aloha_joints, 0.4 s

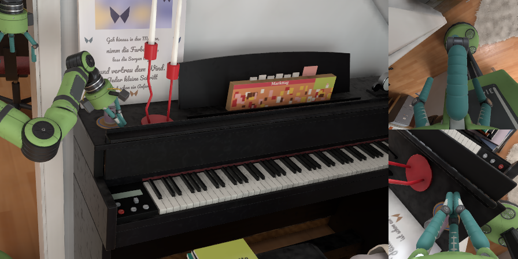R joints 60 39 -53 112 -138 101 77, 561 -193 966, 53 -10 -84, -38 -92 -13, 2. L joints 150 16 -110 118 144 -69 81, 286 5 1114, 0 0 -100, 0 -100 0, 102. Torso joints 708. Camera 146 -1406 1667, 43 77 -48, 90 -43 12
[2.614, 0.272, -1.915, 2.061, 2.510, -1.213, 1.420, 1.00, 1.043, 0.679, -0.921, 1.951, -2.408, 1.758, 1.337, 0.02, 0.708]

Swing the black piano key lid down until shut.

[2.613, 0.272, -1.916, 2.061, 2.510, -1.213, 1.419, 1.00, 1.024, 0.679, -0.936, 1.941, -2.429, 1.743, 1.342, 0.00, 0.708]
